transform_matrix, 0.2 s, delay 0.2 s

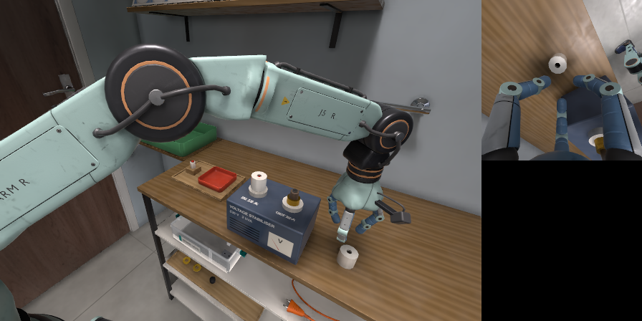R 339 -570 109, 4 -6 -100, -15 99 -7, 42, tips 0 -28 146, 25 15 147, -26 15 146. Base. Camera -73 -426 486, 83 23 -50, 28 -96 2
matrix: -0.988 -0.151 0.045 0.339 -0.153 0.986 -0.062 -0.570 -0.035 -0.068 -0.997 0.109; gripper: 0.042; thumb: 0.000 -0.028 0.146; index: 0.025 0.015 0.147; middle: -0.026 0.015 0.146
base: 0.000 0.000 0.000

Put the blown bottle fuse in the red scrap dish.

matrix: -0.977 -0.210 0.023 0.354 -0.210 0.977 -0.027 -0.509 -0.017 -0.031 -0.999 0.183; gripper: 0.035; thumb: 0.000 -0.024 0.146; index: 0.021 0.012 0.146; middle: -0.022 0.013 0.146
